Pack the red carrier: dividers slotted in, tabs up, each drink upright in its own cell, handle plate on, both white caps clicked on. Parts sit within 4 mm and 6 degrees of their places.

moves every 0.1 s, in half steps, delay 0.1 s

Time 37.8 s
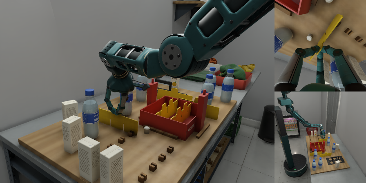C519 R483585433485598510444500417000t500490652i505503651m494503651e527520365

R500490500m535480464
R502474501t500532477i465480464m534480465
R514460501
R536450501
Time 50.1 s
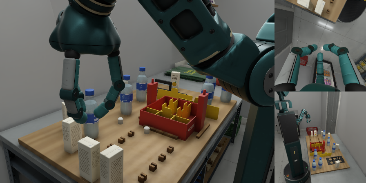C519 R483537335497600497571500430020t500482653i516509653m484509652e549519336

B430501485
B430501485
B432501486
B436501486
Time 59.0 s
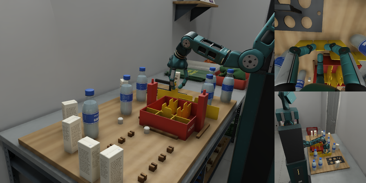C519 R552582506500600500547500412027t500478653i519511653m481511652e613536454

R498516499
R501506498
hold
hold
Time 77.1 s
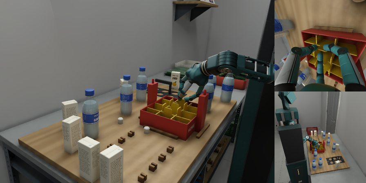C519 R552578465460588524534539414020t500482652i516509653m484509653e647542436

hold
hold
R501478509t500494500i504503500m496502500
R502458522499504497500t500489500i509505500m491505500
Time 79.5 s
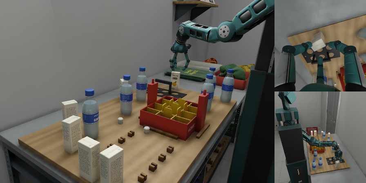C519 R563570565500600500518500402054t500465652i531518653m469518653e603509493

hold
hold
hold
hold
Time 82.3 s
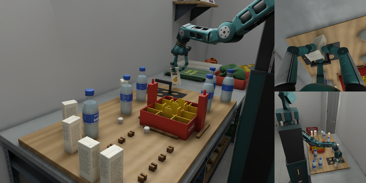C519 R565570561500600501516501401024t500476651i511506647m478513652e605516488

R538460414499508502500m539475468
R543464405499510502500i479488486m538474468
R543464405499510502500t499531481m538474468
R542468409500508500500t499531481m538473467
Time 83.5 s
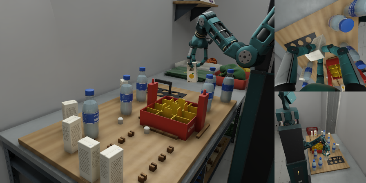C519 R580557529498600502506502400025t500476651i511506648m478513652e617534465

Rt499531481i483491490m537471467 B507500498
Rt499531481i483491490m537471467 B519500495
Rt499531481i483491490m537471467 B532500492
Rt499531481i484491491m537470467 B544500489
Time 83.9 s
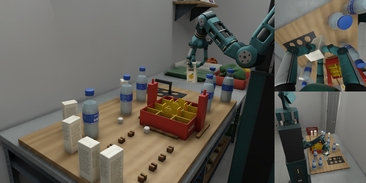C519 R578557524497600501505501400025t500476651i511507648m478513652e614534459

Rt499531481i484492491m536470466 B553499487
Rt499531481i485492492m536470467 B559499485
Rt499531481i485492492m536470467 B562499486
Rt499531481i486493492m535470467 B561499486
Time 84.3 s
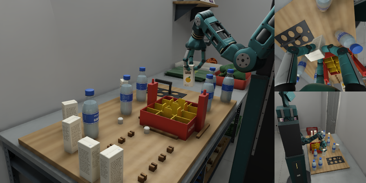C519 R569557504498600502500502400025t500476651i512507649m478513652e602534439

Rt498531481i486493492m535470467 B558499486
Rt498531481i486493493m535470467 B551499488
Rt498531481i487493493m535469467 B542500490
Rt498531481i487494494m535469467 B530500493
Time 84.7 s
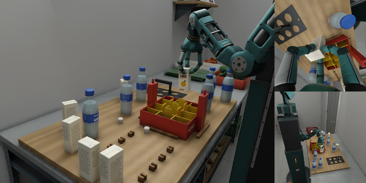C519 R560557487498600502497502400025t500476651i512507649m478513652e591534421

Rt498532481i488494494m535469467 B517500495
Rt498532480i488494494m535469466
Rt498532480i489494494m535469466
Rt498532480i489495494m535468466
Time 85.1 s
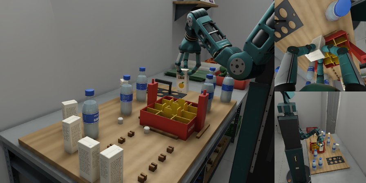C519 R559557484498600502496502400025t500476651i512507649m478513652e589534417

Rt498532480i490495495m535468466
R498498495t498532480i490495495m535468466
Rt498532480i490496496m534468466
Rt498532480i490496496m534468466
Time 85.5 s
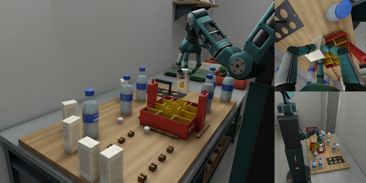C519 R559557484498600502496502400025t500476651i512507649m478513652e589534417

Rt498532480i490496496m534468466
Rt498532480i490496495m534468466
Rt498532480i490496495m534468466
R503498486t498532480i490496496m534468466
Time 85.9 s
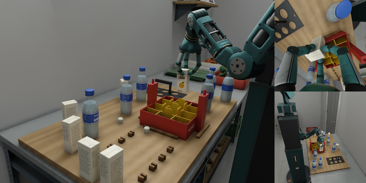C519 R559557484498600502496502400025t500476651i512507649m478512652e589534417

R515498463500502500500t498532480i490496496m534468466
R526498439t498532480i491496496m534468466
R531498426501504503500t498532480i490496496m534468466
R532500422t498532480i490496496m534468466
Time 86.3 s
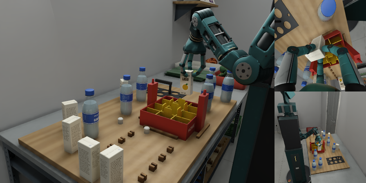C519 R563557473497600503494503400025t500476651i512507649m478512652e594538409

R531502426500504500500t498532480i490496496m534468466
R527506437t498532480i490496496m534468466
R517512455t498532480i491496496m534468466
R510514474t498532480i491496496m534468466
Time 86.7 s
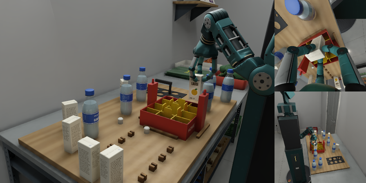C519 R569559460497600503492503400025t500476651i512507650m478512652e600541398

R504508489t498532480i491496496m534468466
R501502496499502502500t498532480i490496496m534468466
Rt498532480i490496496m534468466
Rt498532480i490496496m534467466
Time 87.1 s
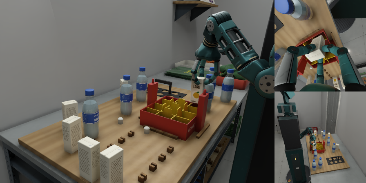C519 R570560458496600503491503400025t500476651i512507650m478512652e602541396

Rt498532480i490496496m534467466
Rt498532480i490496496m534467466
R507500498501500503500t498532480i490496496m534467466
R515504495504500506500t498532480i490496496m534467466
R518506492505500508500t498532480i490496495m534467466
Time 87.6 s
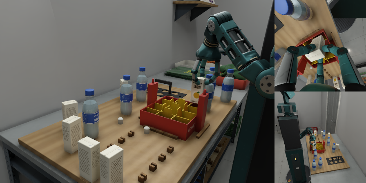C519 R571560458495600504491503400025t500476651i512507650m478512652e603542394

R511506494t498532480i490496495m534467466
R503506497t498532480i490496495m534467466
R498510499t498532480i490496496m534467466
R497516501t498532480i490496496m534467466
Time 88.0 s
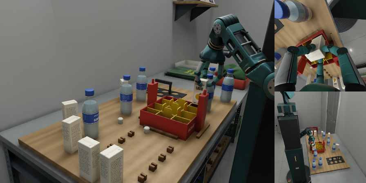C519 R572562457492600505491505400025t500476651i512507650m478512652e606542391

R500526500t498532480i490496496m534467466
R501540498t498532480i490496495m534467466
R501554498t498532480i490496495m534467466
R498558499t498532480i490496495m534467466
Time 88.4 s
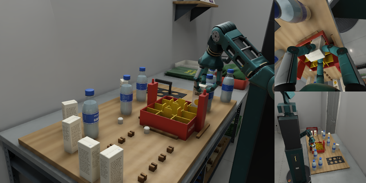C519 R572571457492600505491504400025t500476651i512507650m478512652e608542387

R498552499t498532480i490497496m534467466
R498536499t498532480i490497496m534467466
R498518499t498532480i490497496m534467466
Rt498532480i490497496m534467466
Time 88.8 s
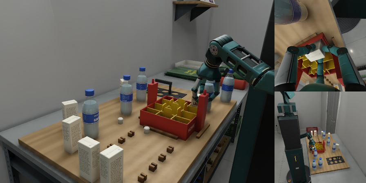C519 R572579457492600505491505400025t500476651i512507650m478512652e610542384

Rt498532480i490497496m534467466
Rt498532480i490497495m534467466
Rt498532480i490497495m534467466
Rt498532480i490497496m534467466
Rt499519491i494498498m522479484
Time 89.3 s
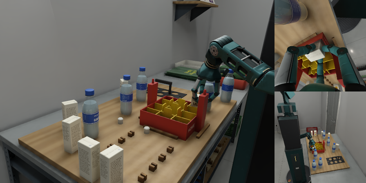C519 R572579457492600505491505401026t500476651i512507650m478513652e610542384

Rt500502499i499500500m502498499
R500502500t500499500i501500500m499500500
Rt500499500i501501500m499500500
Rt500499500i502501500m499500500
Rt500498500i503501500m499501500
Rt500491500i512507501m494504500
Rt500488501i515508502m491505500
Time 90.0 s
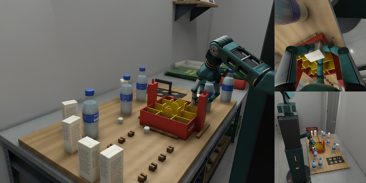C519 R572579457492600505491505400033t500472652i515509650m475514652e610542384

Rt500492501i513508502m494503500
Rt500498500m498501500
R500490500t500502500i504502501
R500472500
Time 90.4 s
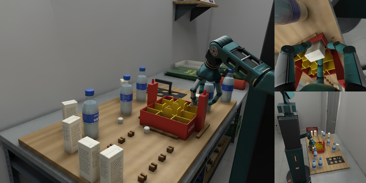C519 R572579457492600505491504400054t500463652i529517652m469518652e610542384

R491456501500496500500
R471448504501492498500
R447454505501486496500
R424472507501482496500
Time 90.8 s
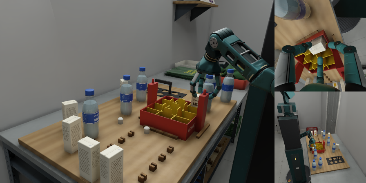C519 R569571457492600506494505400054t500465652i530517653m469518652e608542388

R415488508501482496500
R422492508503484497500
R442494505503488499500
R473496502
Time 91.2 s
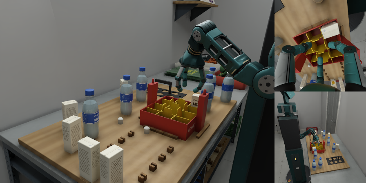C519 R551567459495600507508507401054t500465652i530517653m469518652e597541397

hold
R503500499
hold
hold
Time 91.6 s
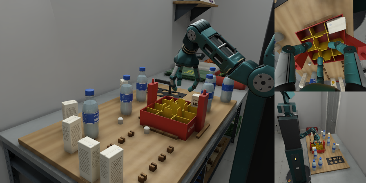C519 R549566459495600507509507401054t500465652i530517653m469518652e597540397

hold
B507500498
B520500495
B534500491
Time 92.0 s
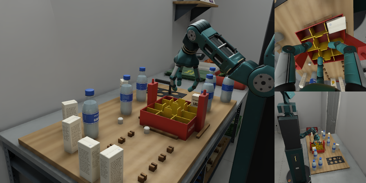C519 R548566458494600507509507401054t500465652i530517653m469518652e595541394

B546499487
B555499484
B559499485
B558499486
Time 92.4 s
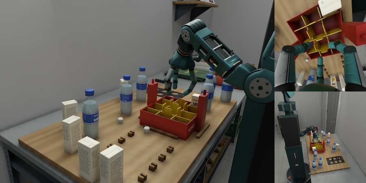C519 R538566442495600507505507400054t500465652i530517653m469518652e582541377

B552499486
B543499489
B531500493
B516500497
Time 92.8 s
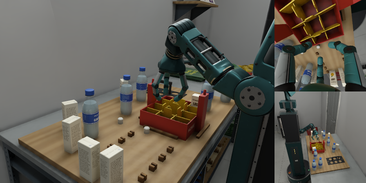C519 R528566428495600508501508400054t500465652i530517653m469518652e570541362

hold
hold
hold
hold
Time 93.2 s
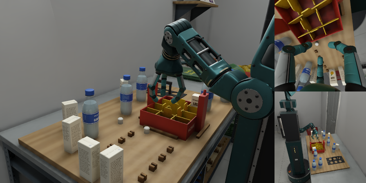C519 R527566427495600507501507400054t500465652i530517653m469518652e570541361

hold
hold
hold
hold
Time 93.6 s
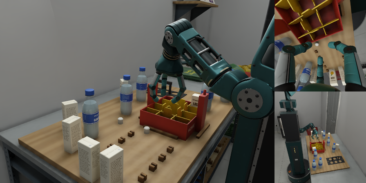C519 R527566426495600507501508400054t500465652i530517653m469518652e570541361

hold
R494498498500498500500
R463492484501490498500
R432486471503482497500
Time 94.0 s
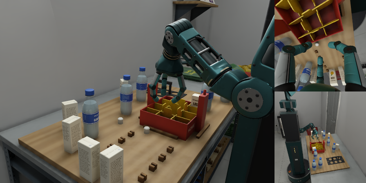C519 R526566426495600507502507400054t500465652i530517653m469518652e569540362

R409482464503476497500
R399480461503474497500
R399480461503474497500
R400480459503476499500
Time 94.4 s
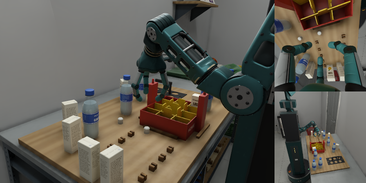C519 R506562418497599510520510403054t500465652i530517653m469518652e558538363

R398480458504478500500
R398480458504480500500
R400478459504480500500
R399482461504482500500
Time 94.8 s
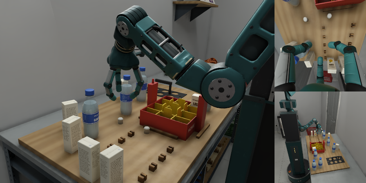C519 R484558409497599512536513408054t500465652i530517653m469518652e545533363

R399496461504484500500
R402512460504484500500
R409534463504486500500
R421550467504490501500
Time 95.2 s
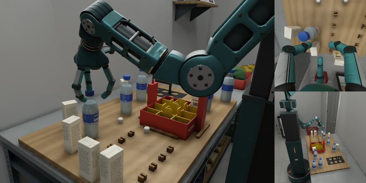C519 R463558401496599515548515413054t500465652i530517653m469518652e532526361

R443552476502492501500
R465544486
R484528496
hold
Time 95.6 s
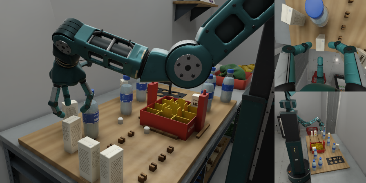C519 R451568396497599517552516416054t500465652i530517653m469518652e527522359

hold
hold
hold
hold
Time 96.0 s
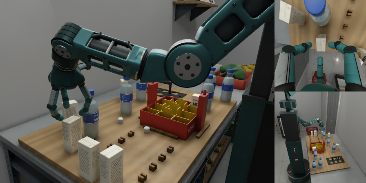C519 R451569396496599516551516416054t500465652i530517653m469518652e527523359

R500528500500498500500
R500552500
R502554501
R499540502501500503500
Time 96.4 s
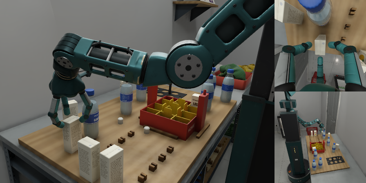C519 R451577396496599516552516416054t500465652i530517653m469518652e528523359

R500522500
hold
R500500500
hold
hold
